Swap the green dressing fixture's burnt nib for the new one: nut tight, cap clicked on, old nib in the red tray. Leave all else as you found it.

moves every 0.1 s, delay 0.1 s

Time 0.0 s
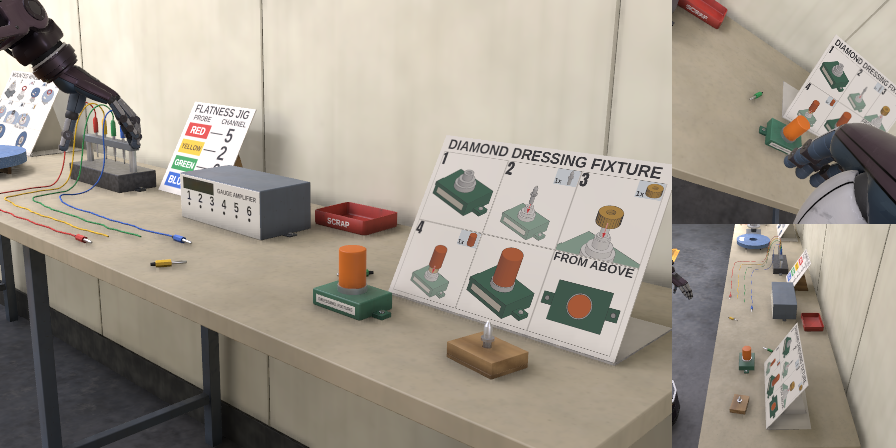C514 R412545546500600500592500538081t513490603i518589604m503590605r489590602l476588586e371515472

R499500501
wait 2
Re500496499
hold
Re501492498
R500501500e501490497
Re501488497
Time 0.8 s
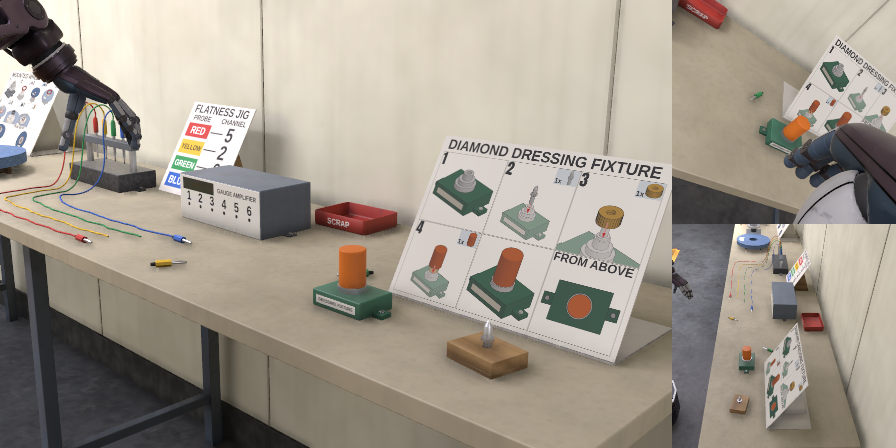C514 R412545546500600500592500538081t513490603i518589604m503590605r489590602l476588586e371512472

Re501488498
R499500501e501486498
Re502484498
Re502483498
Re501483499
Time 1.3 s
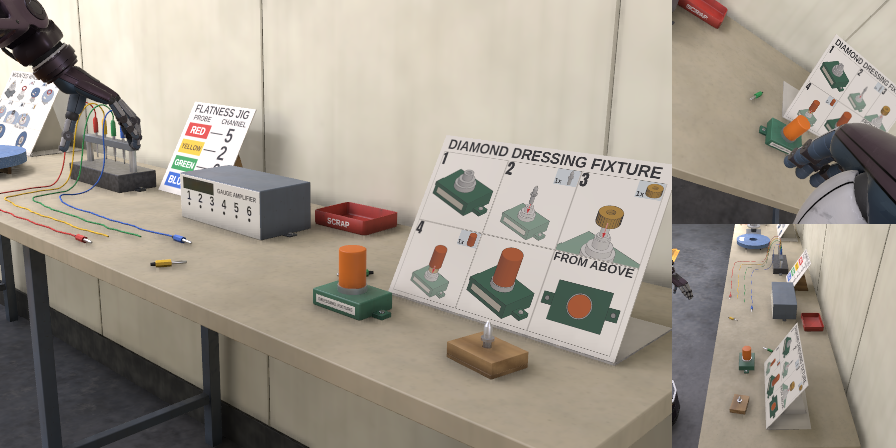C514 R412546546500600500592500538081t513490603i518589604m503590605r489590602l476588586e372504471

Re501482499
Re501480500
Re502479501
Re502479501
Re502480502
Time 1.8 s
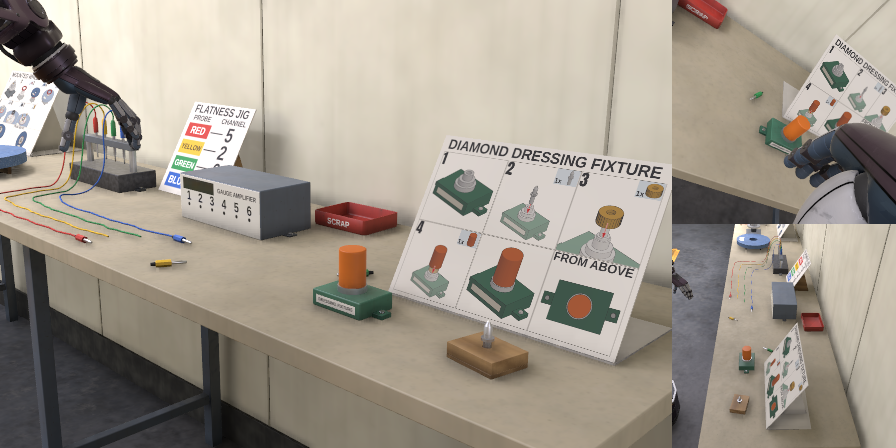C514 R412546546500600500592500538081t513490603i518589604m503590605r489590602l476588586e372494471

Re501480503
Re501480504
Re501480504
Re501480505
Re501480506
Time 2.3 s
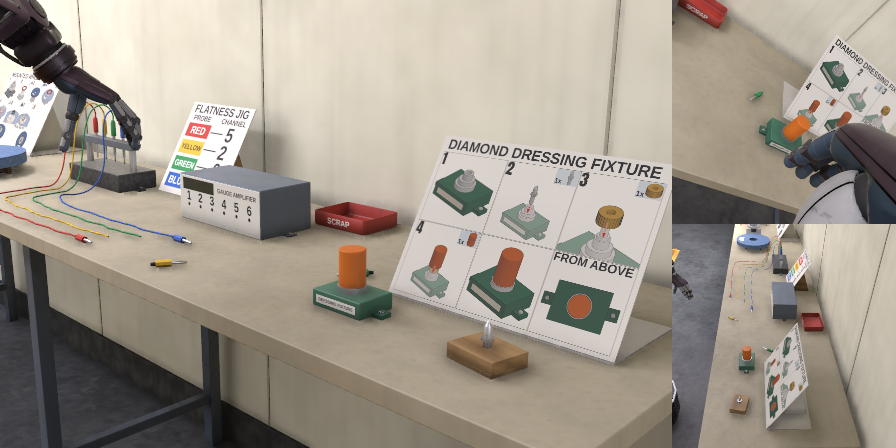C514 R412546545500600500592500538081t513490603i518589604m503590605r489590602l476588586e373484473

Re501480507
Re501480508
Re500480508
Re500480509
Re500480510
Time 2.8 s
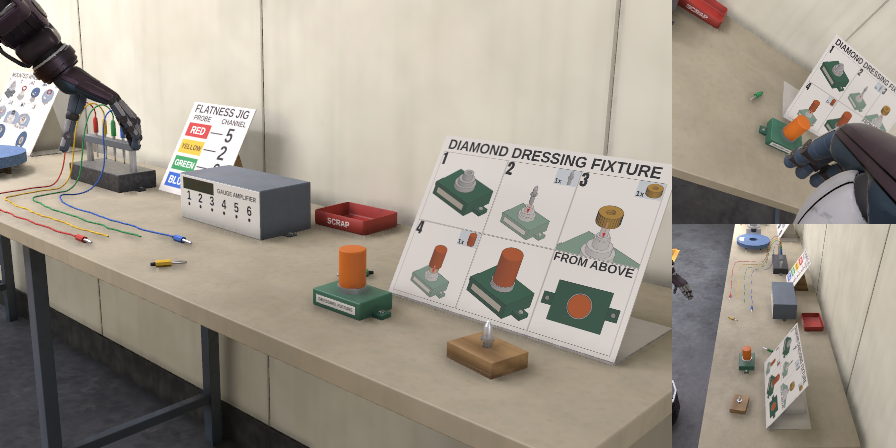C514 R412546545500600500592500538081t513490603i518589604m503590605r489590602l476588586e373474477

Re499480511
Re499481512
Re499481513
Re498481514
Re498482515
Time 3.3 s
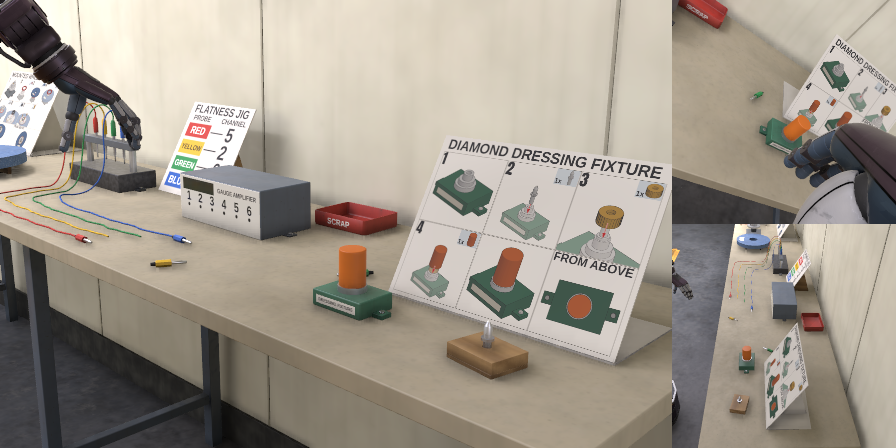C514 R412546545500600500592500538081t513490603i518589604m503590605r489590602l476588586e373464483

R500499501e497483515
Re497485514
Re498488512
Re498490510
R499499500e498492508
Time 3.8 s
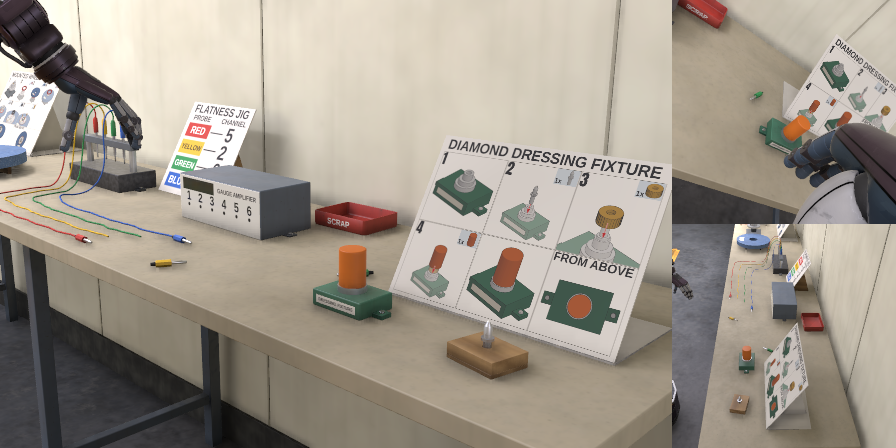C514 R412546546500600500592500538081t513490603i518589604m503590605r489590602l476588586e372456490

Re498493507
hold
Re499496505
hold
hold
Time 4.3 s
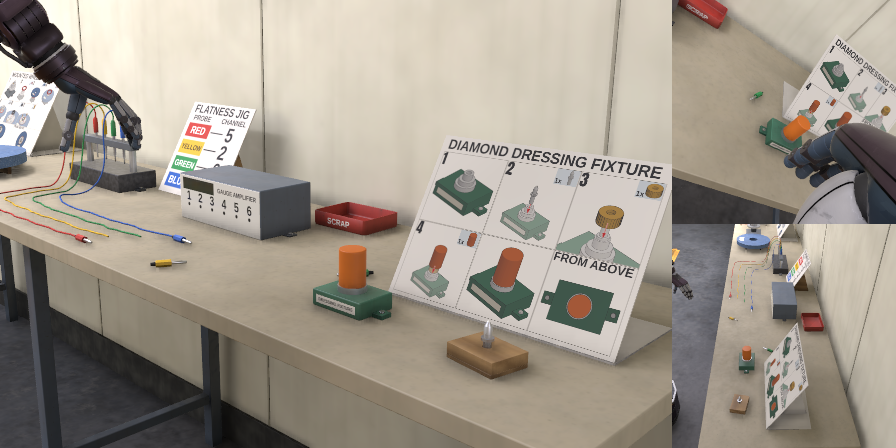C514 R412545545500600500592500538081t513490603i518589604m503590605r489590602l476588586e371454493

hold
hold
hold
B504498502
B511494506
B520490511
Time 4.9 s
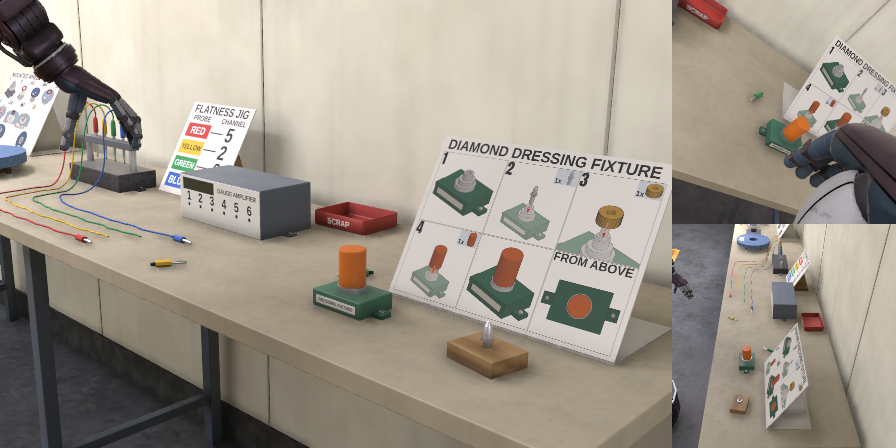C514 R413545546500600500592500539081t513490603i518589604m503590605r489590602l476588586e373454493

R504501500500500500500 B528486516
B535482520
B541479524
B547476527
B552474529
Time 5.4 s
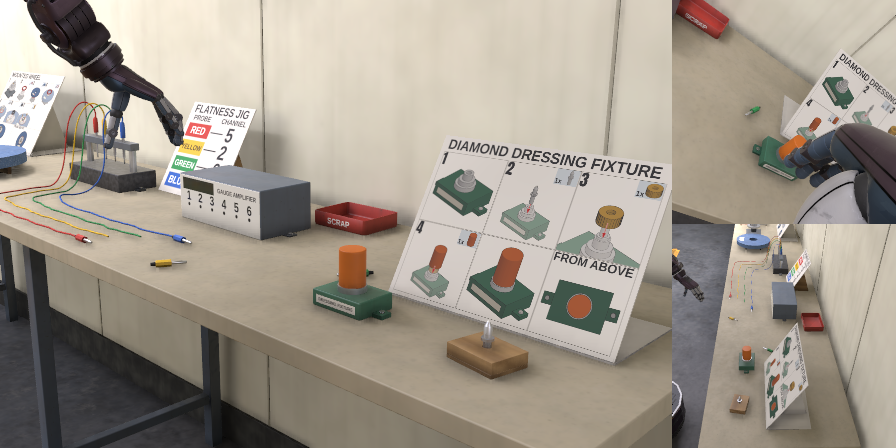C514 R431545553500600500589500546081t513490603i518589604m503590605r489590602l476588586e395454496

R500500501 B557472532
B559471534
B562470535
B562469535
B562469536
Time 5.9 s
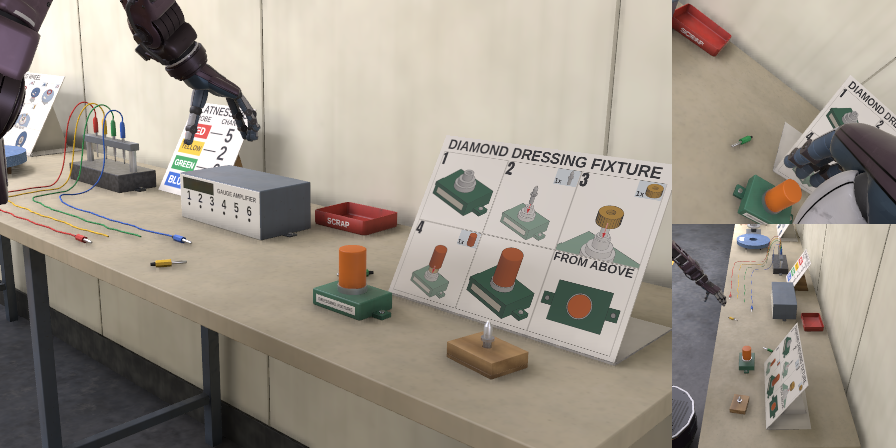C514 R459545566500600500582500557081t513490603i518589604m503590605r489590602l476588586e431454506

B560471534
B559472533
B554473531
B549475528
B544478525
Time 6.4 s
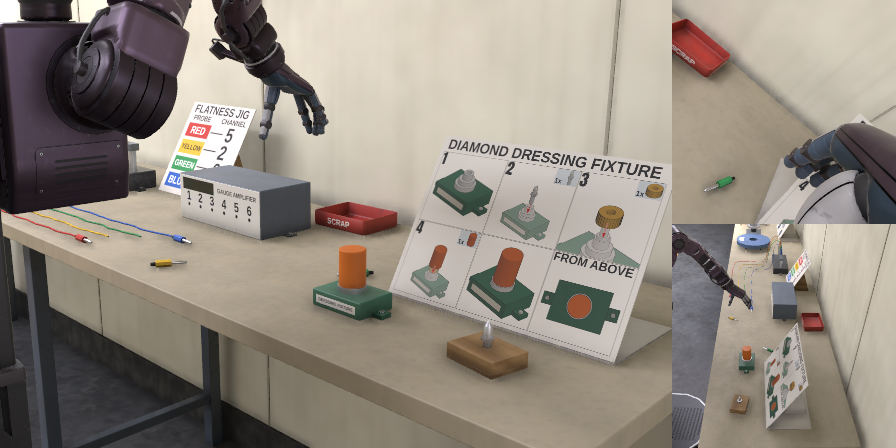C514 R484546583500600500574500567081t513490603i518589604m503590605r489590602l476588586e462454519

B538481522
B531484518
B523488514
B515492509
B507496504
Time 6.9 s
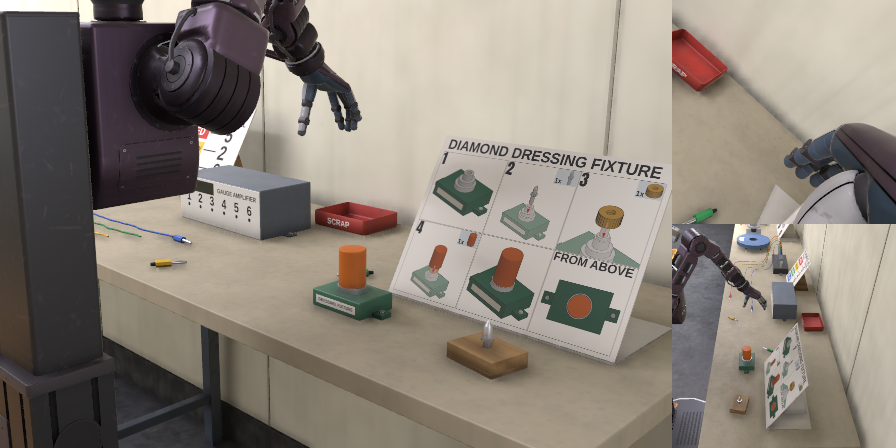C514 R496545592500600500570500571081t513490603i518589604m503590605r489590602l476588586e477454527

hold
hold
hold
hold
hold
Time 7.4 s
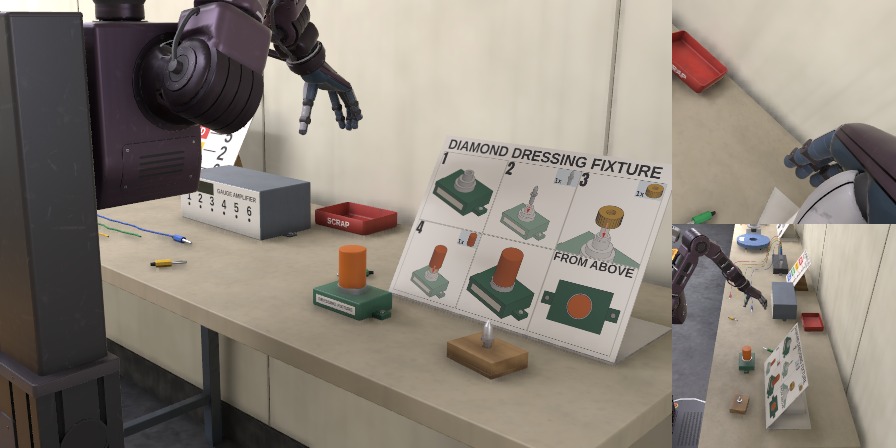C514 R495545592500600500570500572081t513490603i518589604m503590605r489590602l476588586e478454527

hold
hold
hold
hold
Ri501500500r500489501l500497502
Rm501500500r500467495l501480506
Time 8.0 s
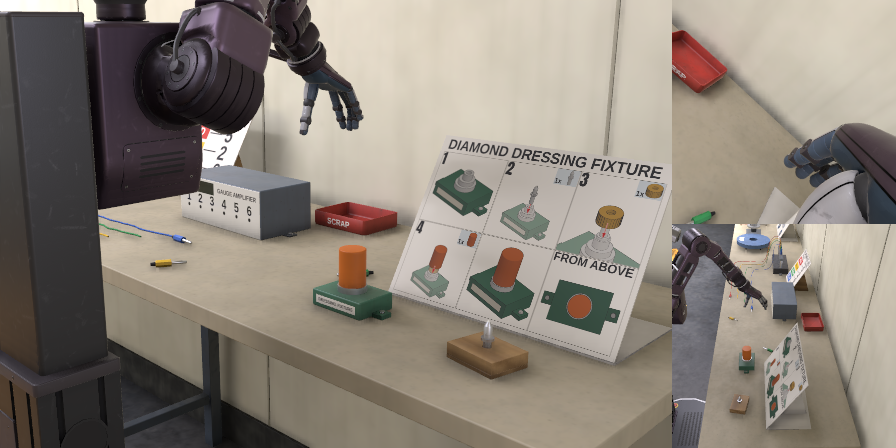C514 R495545592500600500570500572081t513490603i518589604m503590605r489590602l476588586e478454527

Ri502500500m502500500r501448473l505453495
Rr502456458l506448471
Rr502478459l504466461
Rr501495477l501490471
Rl500502488
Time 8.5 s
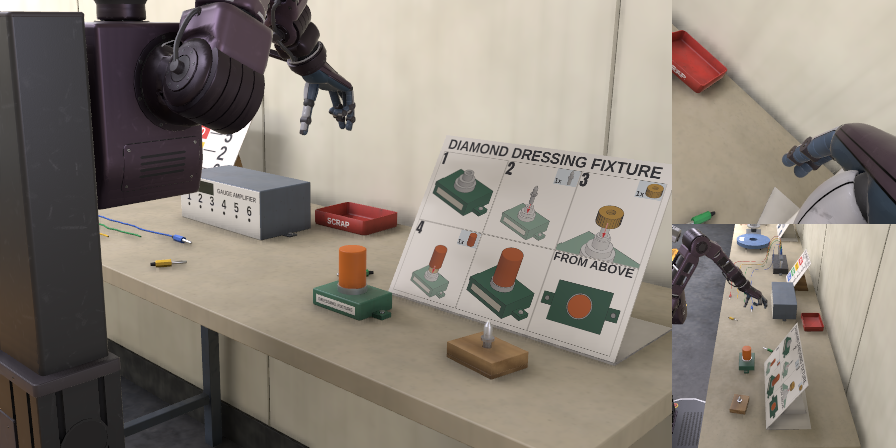C514 R495545592500600500570500572081t513490603i520589604m505590605r491534560l482531559e478454527

Rt500502501i500498501m500498500r500500498l500501495
R501504497500502500500t500512501i500492501m500488500e502501501
R503511493500505500500i500493501e506503503
R506520486500510500500t500506500i500495500m500495500e512507507
R509529480500515500500t500503500i500496500m500497500e519512510
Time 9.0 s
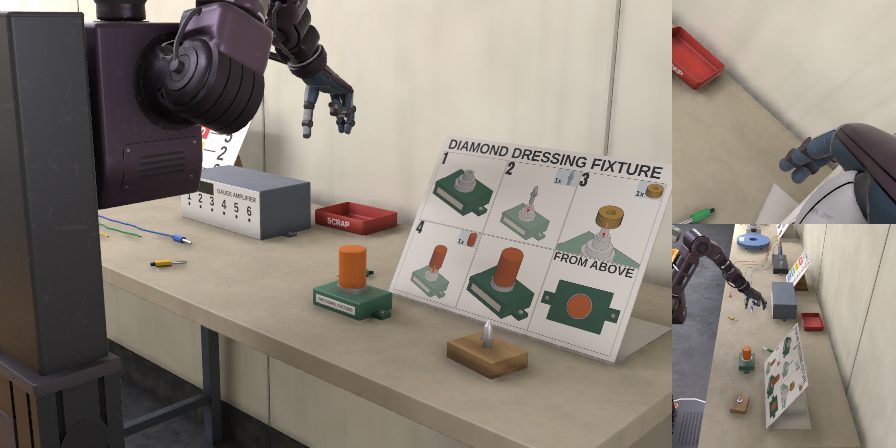C514 R496548590500600500573500568068t513500605i520582606m505579605r492534556l482533551e481455529

R512535476500518500500t500503500i500499500e528518512
R512538475500518500500t500511501i500496501m500494500r500500499l501500499e538525513
R512538474500519500500t499500500i500498500m500499500e544531512
R513538474500519499500t500498500e546537511
R512537474500518499500e544540509
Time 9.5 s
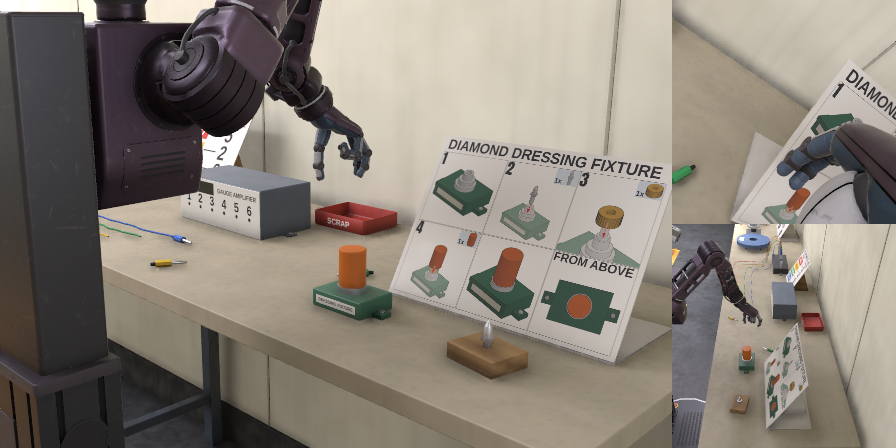C514 R502566578500600500591500542059t513505605i520577606m505576605r492534555l482532550e500469534

R511535476500517500500r500500501e539541506
R508528481500514500500e531536502
R505520486499510500500e523529500
R502511492499506499500e515517499
hold
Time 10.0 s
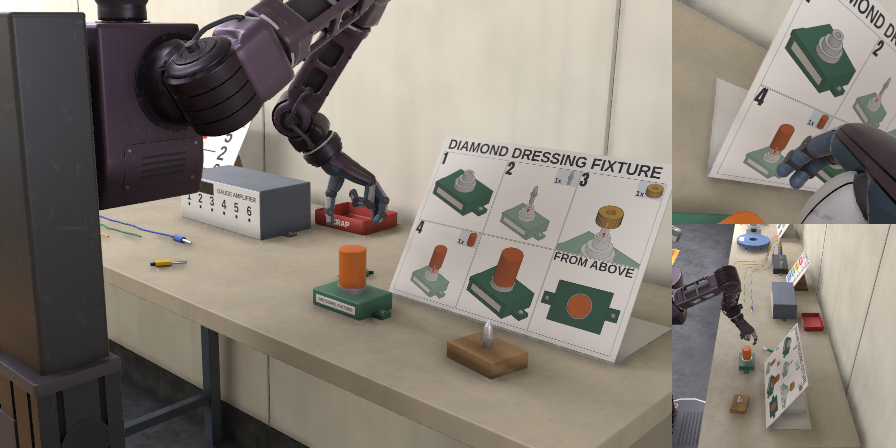C514 R507581568500600500598500519063t513502605i520577606m505577605r492534556l482532550e515485535

R499500500500500500500
hold
hold
hold
hold
R498500500
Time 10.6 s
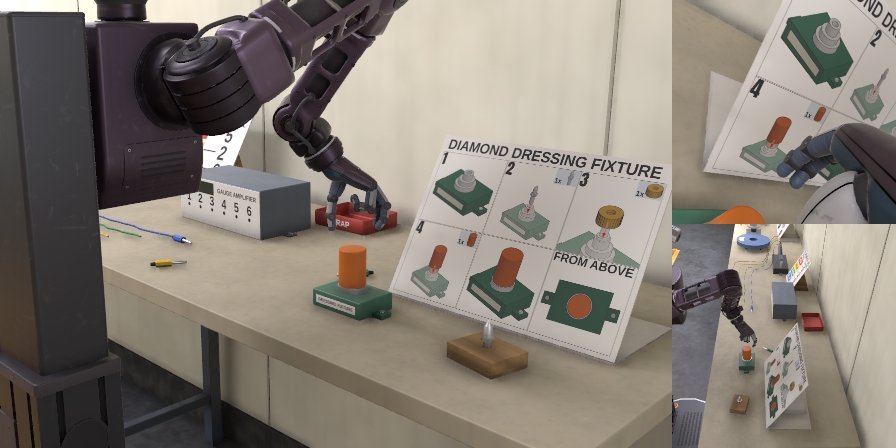C514 R508581567500600500598500518063t513502605i520577606m505577605r492534556l482532550e515485535

R497499500
hold
hold
hold
R499509500
R498519500t500513500i500494500m500494499r500500499
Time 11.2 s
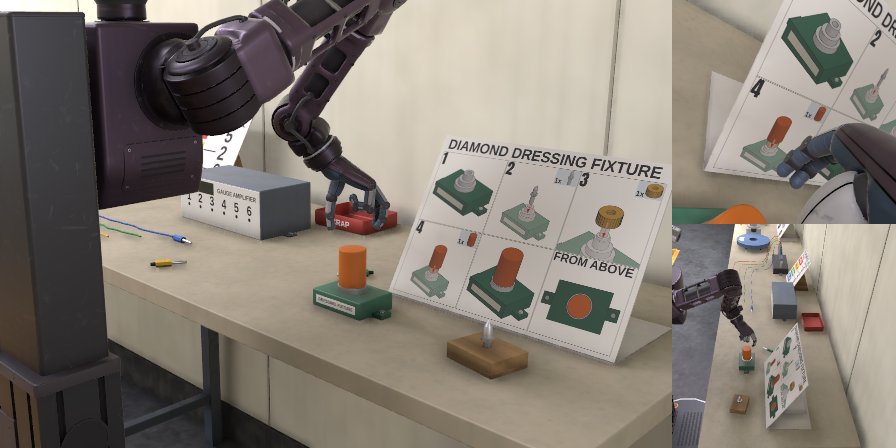C514 R507582567500600500598500518063t513502605i520577606m505577605r492534556l482532550e515486536

R498526500t500503500i500496500m500497500r500500499e509530508
R498529499t501516499i500492500m500492499e510534507
R498527499t500496500i500501500m500500501r500500501e508530506
R498521499i500501500e501521507
R498512499t499492500e500511504
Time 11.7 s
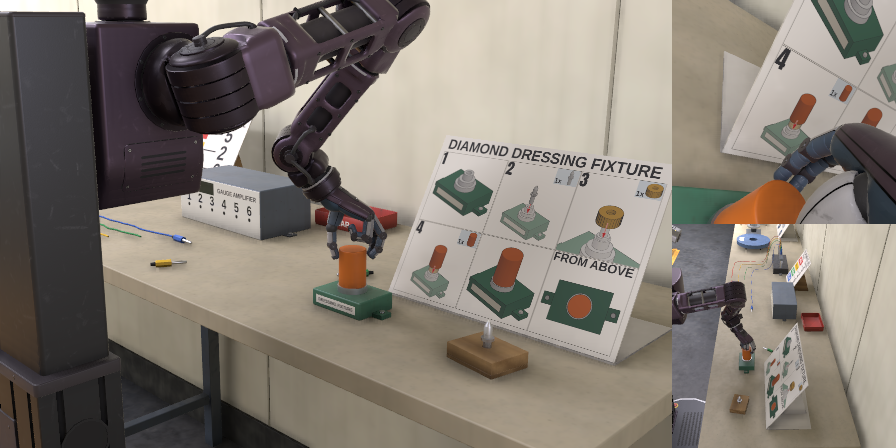C514 R507595567500600500598500518052t513508605i520573606m505572606r492534556l482532550e518500539

Rt500496500m500501500
Rt500499500
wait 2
Rt500510500i500489500m500488500
hold
Rt500510500i500489500m500488500
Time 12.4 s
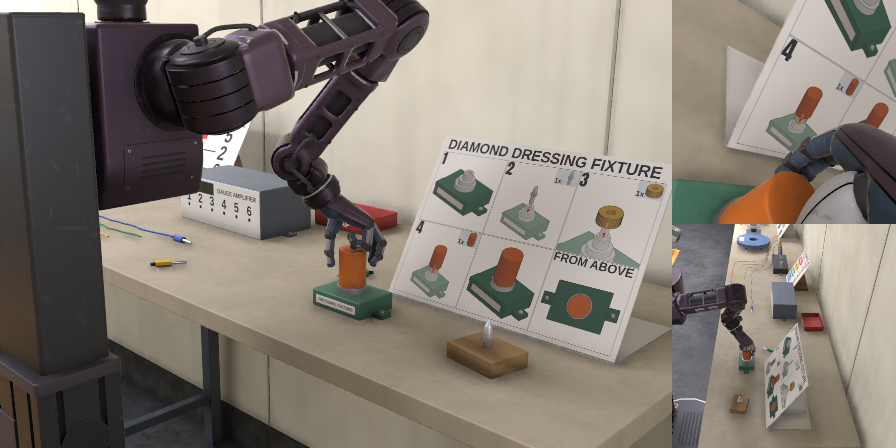C514 R507597567500600500598500518047t513509605i520568606m505568606r492534556l482532550e518501540

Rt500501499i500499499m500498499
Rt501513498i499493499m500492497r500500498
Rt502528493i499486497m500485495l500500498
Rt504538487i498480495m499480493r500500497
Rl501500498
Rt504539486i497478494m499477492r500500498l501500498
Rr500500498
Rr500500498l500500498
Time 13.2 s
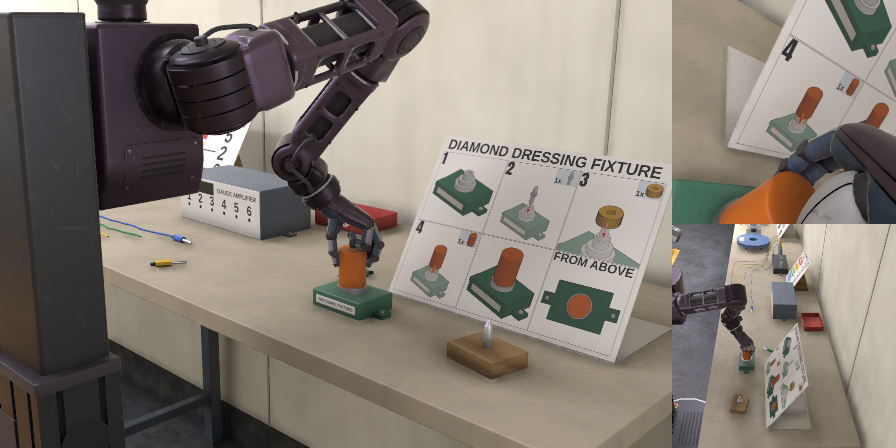C514 R507597567500600500598500518037t512514605i520563605m503564605r492533552l483533546e518501540

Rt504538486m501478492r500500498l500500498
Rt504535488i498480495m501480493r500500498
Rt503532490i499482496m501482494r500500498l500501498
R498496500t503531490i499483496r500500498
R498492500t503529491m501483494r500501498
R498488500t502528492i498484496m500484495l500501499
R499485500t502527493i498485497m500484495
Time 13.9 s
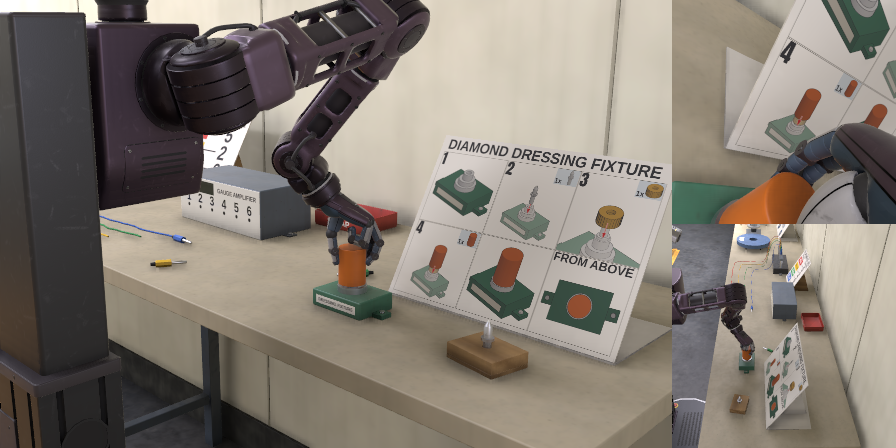C514 R507595567500600500598500518038t512513605i521563605m505564606r492534548l482534544e518499539

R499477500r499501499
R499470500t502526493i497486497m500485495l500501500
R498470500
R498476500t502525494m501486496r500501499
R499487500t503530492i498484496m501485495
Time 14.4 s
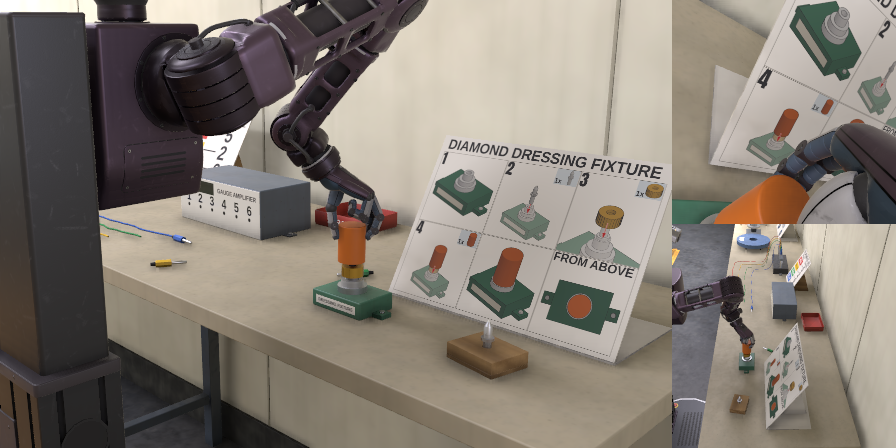C514 R506582567500600500598500518038t512513604i520563606m504563605r491535547l482535543e518488534

Rt504534489i498482495m501483494r500501499
R499499500
hold
hold
R500493498500501500500t504533490
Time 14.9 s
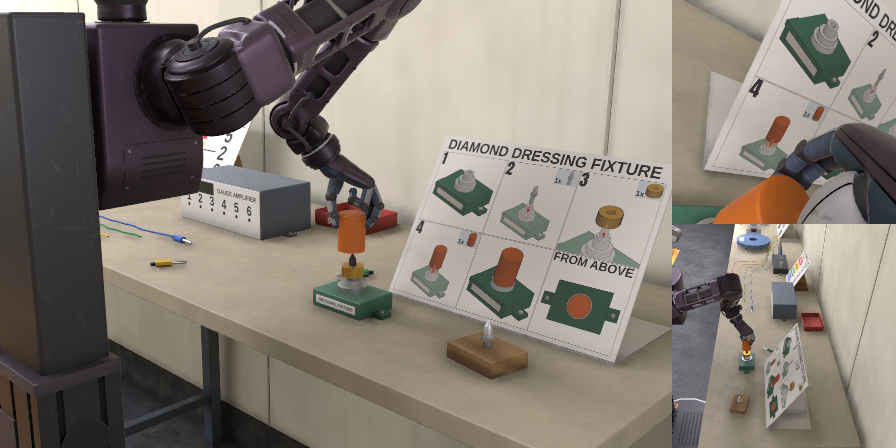C514 R507580567500600500598500518037t512513604i521563605m506563605r491536547l482535543e518487533

R503487494500504500500
R511489482500510500500t504531491i496483496m499484495
R519495468500517500500e505487483
R524499460500521500500t503529492i497485496m500485495e504486482
R526500457500523499500e509491478
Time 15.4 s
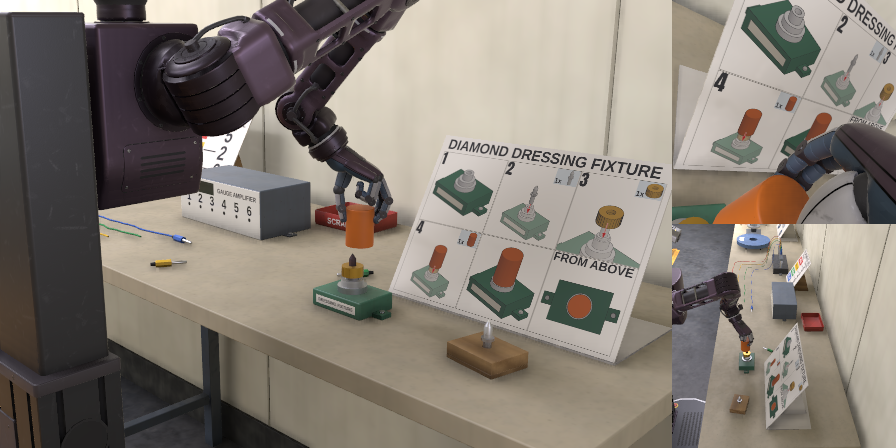C514 R512577558500600500600500501038t513513605i520563605m504562605r491536547l482535543e520482526

R525506459500525499500
R522515463499526500500i498484496e522518478
R516529473499526500500t502531491e523534490
R510541483499525499500e519544503
R504546493500522499500
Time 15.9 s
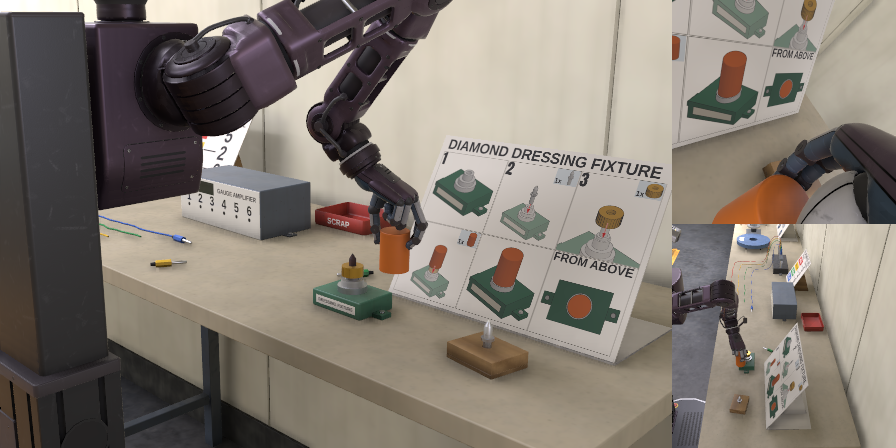C514 R524585540500600500591500458038t513513605i521563605m506563605r491536547l482535543e530493518

R500544498500519499500
R499534500500513500500t502530491i497484496
R498524500500508500500
R498516500
R499511500
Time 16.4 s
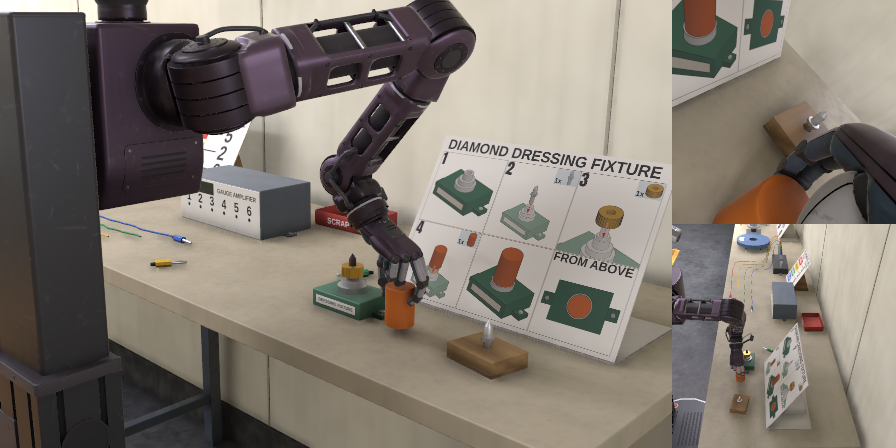C514 R524603539500600500577500436038t513512605i521563605m506563605r491536547l482535543e532508524

R499506500
hold
Rt502533490i497483496
Rm500485495
hold
Rt501518497i499491498m500492498
Rt501500500i501500500m500499500
Rt500498500i500502500m500502500
Rt500496500i500504500m500504500
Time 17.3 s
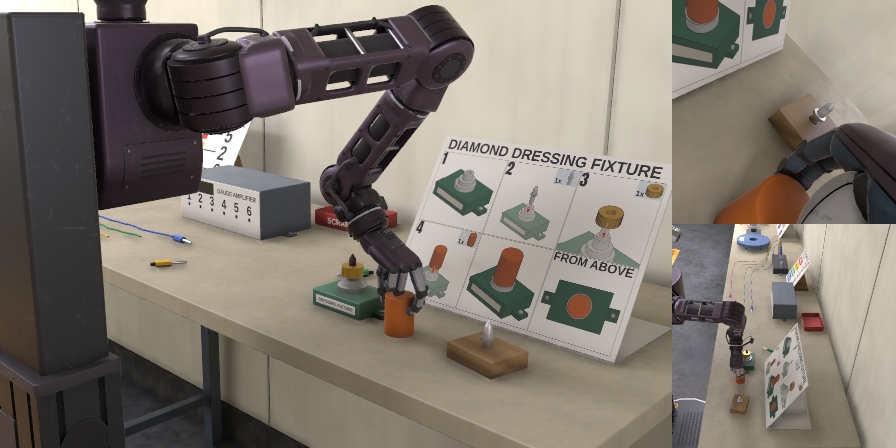C514 R524605538500600500577500436040t514511605i521564605m505563605r491536547l482535543e532509524

Rt499491499i499510500m500510500r500500501l500500501
Ri499510500m500510500r500498505l500500503
Rt499497500i499506500m500506500r500499504l500499503
Ri499501500r500498504l501498505
Rt500503501i500499500r500500504l501498503
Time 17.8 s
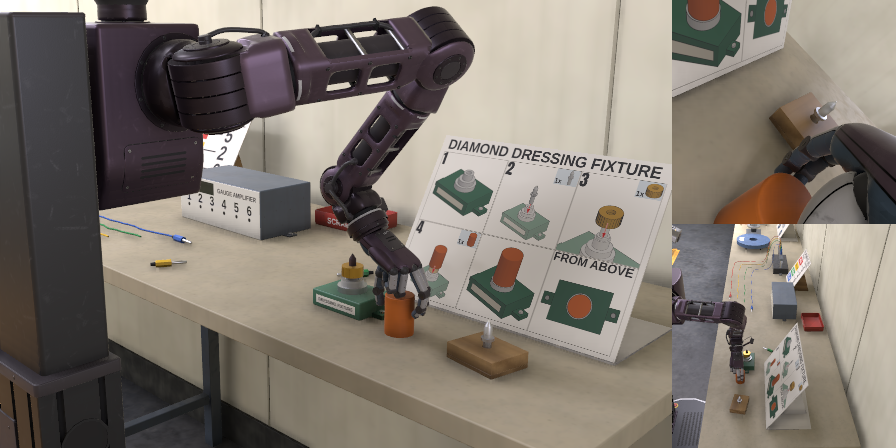C514 R524606539500600500577500436058t513503604i520574605m505573605r492534551l482535546e532510524

Rt500502500r500500504
R499495500l500500501
R499486500t500501500l500500502
R498474502500502500500r500500501e497476497
R496462504500504500500e491464500
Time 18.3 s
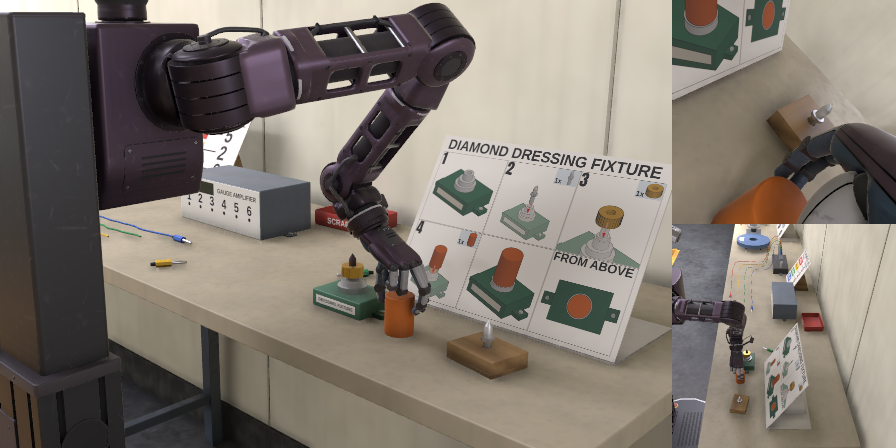C514 R524602539500600500577500436055t513505604i520573605m505573605r492534555l482533550e532505523

R491461513500512500500e485462507
R482470526500524500500e477473522
R476483537500534500500e475490532
R472493543500538500500e479506533
R473498541500538500500
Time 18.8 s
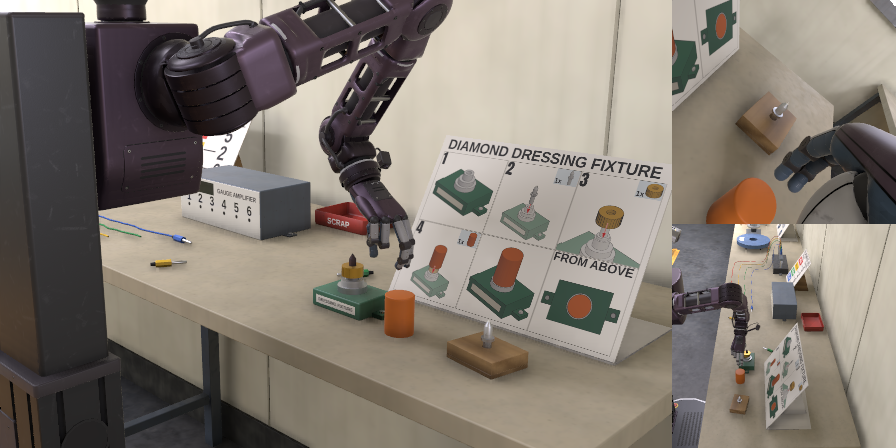C514 R517588550500600500548500412055t513506605i520573605m505573605r492534556l482533550e522495534

R474500538500536501500
R478500531500530501500e486513520
R484501522500522500500e487508516
R490500513500513500500e491502509
Re497501503
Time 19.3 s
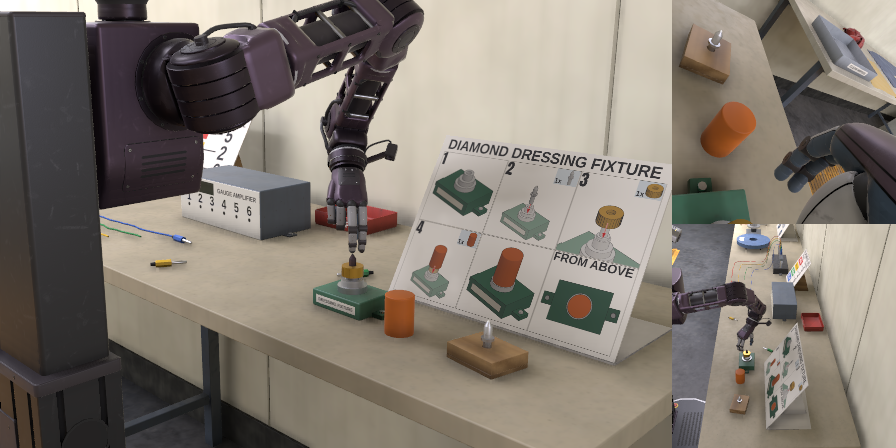C514 R507588566500600499497499400055t513506605i520573605m505573605r492534556l482533550e515501543

R499500501
hold
hold
R499506499t500504500i500495500m500495500
R499514499t500510500i499495500m500495499r500500499l500500499
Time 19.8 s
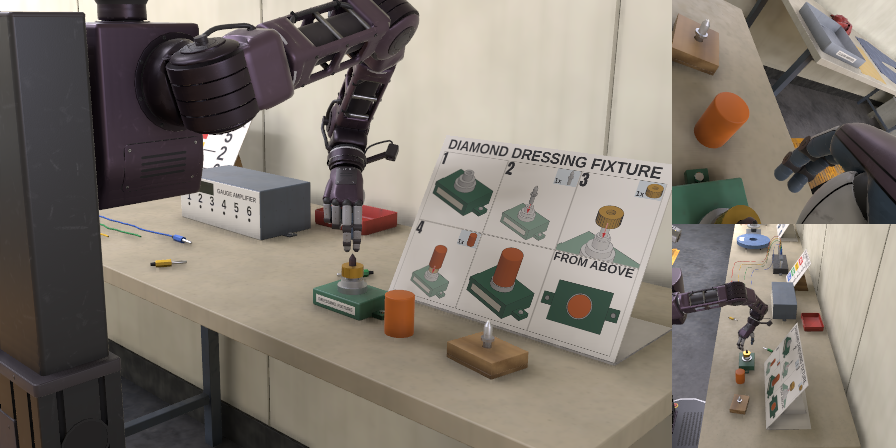C514 R507588567499600500495500400055t513506605i520573605m505573605r492534556l482533550e515501543

R500522499t500504500i500496500m500496500r500499500l501500500
R500525499t501513499i499493500m500493499r500500499l500500499
R500521499t500498500i501500500m500500501r500500501l500500501
R500516499i500501500m500501500
R499509499
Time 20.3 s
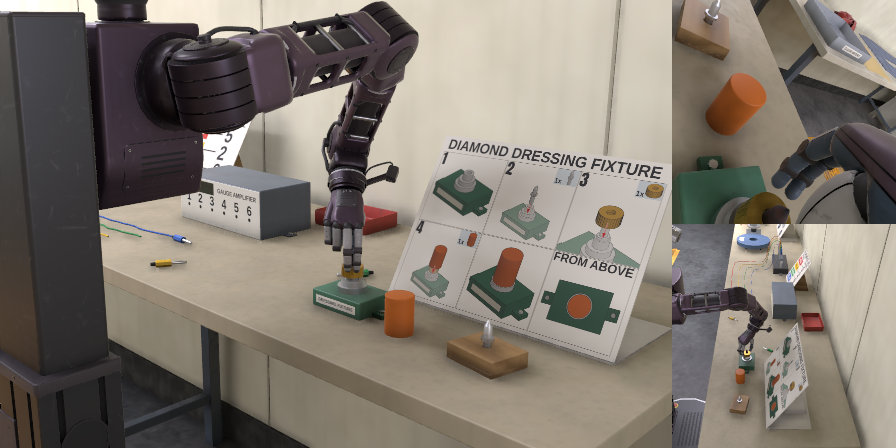C514 R507599567499600499495499400039t513515604i520566605m505566605r492534555l482533550e515510545

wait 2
Rl500500499
hold
Rt500510500i500490500m500490500
Rt500505500i500498500m500498500r500500499
Ri500496500m500496500
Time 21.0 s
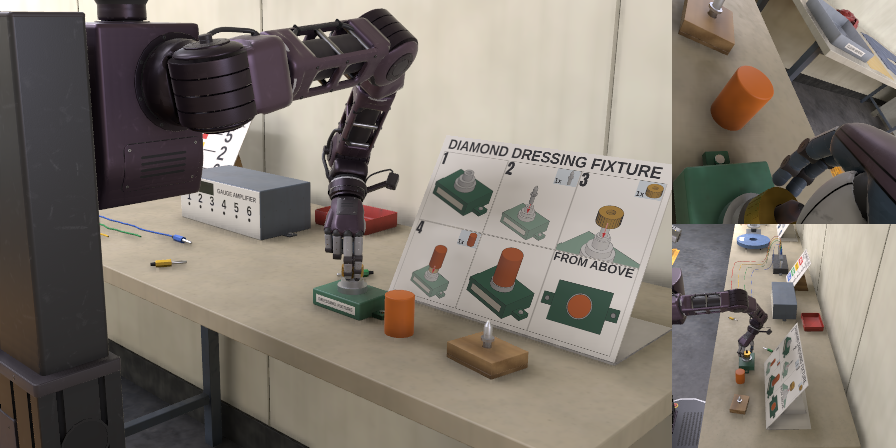C514 R507600566499600500495500400037t513514605i520564606m505564605r492534556l482533550e515510545

Ri500497500m500497500
Rt501507499i500494499m500495499
Rt501514497i499492498m500493498r500500497l501500498
Rt501519496i499492498m500493498
hold
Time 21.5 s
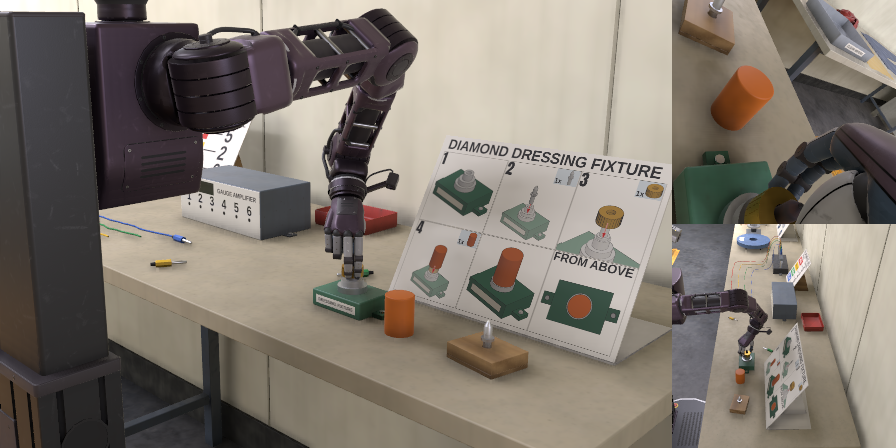C514 R507600567499600500495500400030t513517604i520559605m505560605r492534554l482533549e515510545

Rt502518496i499492499m499492498r500500498l501500498
Rr500500498
Rr500500498l500500498
Ri499492498r500500498l500500498
R499499500500490500500
R499499500500473500500r500500498l500501498
R499499500500457499500e493494505
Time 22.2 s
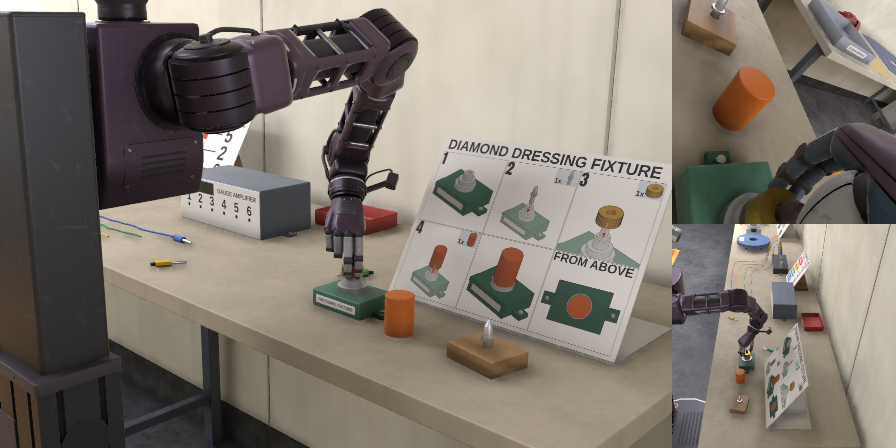C514 R507600567499600500505500400029t513517605i520558605m504559605r492534550l482533545e514509546

R499499499500449499500
R500499499500445500500t499518495r500501499l500501499e499491499
R500499499500444500500
R500499499500444500500e503490495
R499499499500444500500e507492492
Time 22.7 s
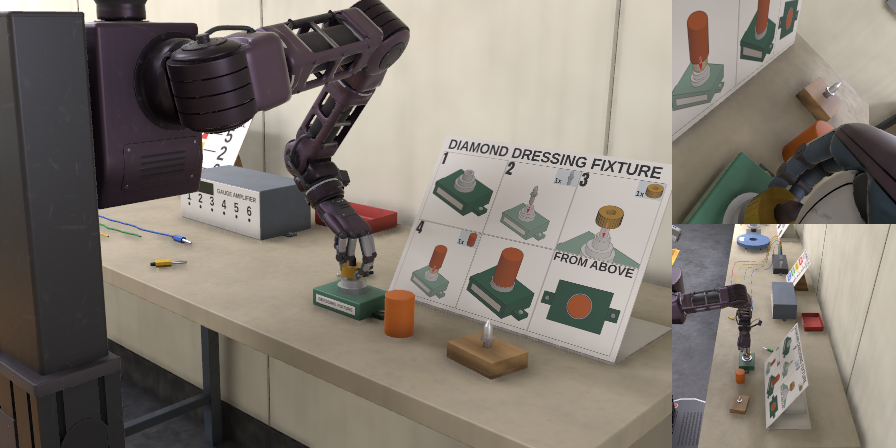C514 R507600567500600500583500444029t514517604i520558605m504559605r492534548l482535543e513505546

R500499499500445500500t498518495m501494498r500501499e513494487
R500499499500444500500e522499479
R500500499500444501500e533509467
R500500498500445501500e537509459
R500500498501445501500e538510450
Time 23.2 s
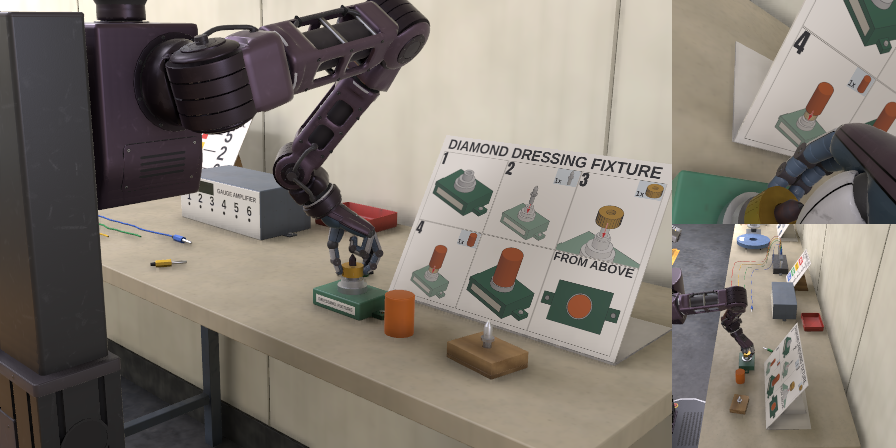C514 R507600567499600499592501540029t513518604i520559605m505559605r492535547l482535543e525505534

R500500498501444500500e539515439
R500500498500444500500e535518433
R501500498500444500500e525513439
R501500498500446501500e515506453
R501500499500450501500e506497475
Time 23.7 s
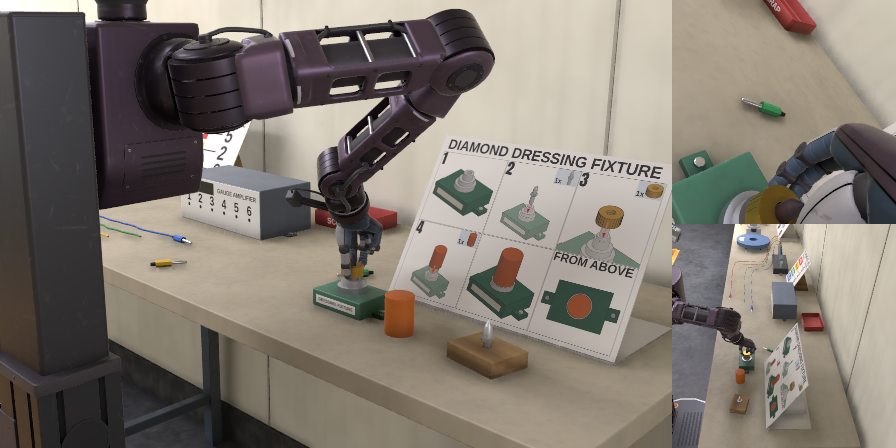C514 R507600567500600499516501599029t513519604i520560605m505560605r492535547l482535543e539511506

R502499500501463501500
R502499500501481501500t499515497i499490498m500491498r499501499
hold
hold
hold
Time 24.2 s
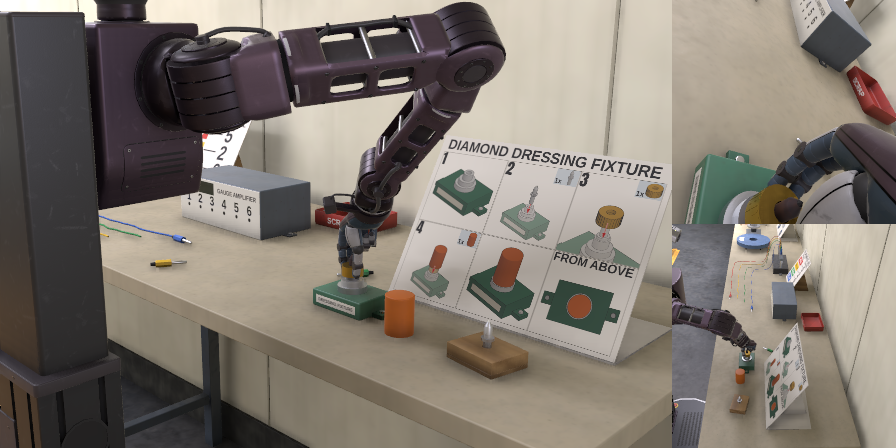C514 R507600567499600500473500596029t513519604i521560605m505560605r491536547l482535543e539509505

Rt499512497i499493498m500493498
Rt500504499i499497499m500498499
Rt500499500i500501500m500501500
Rt500497500i500503500m500503500
Rt500495500i500505500m500505500
Rt500493500i499506500m500507500r500499503l500500502
R499500500t500495500i499505500m500504500l500499503
Ri499502500m500501500r500498506l501498505
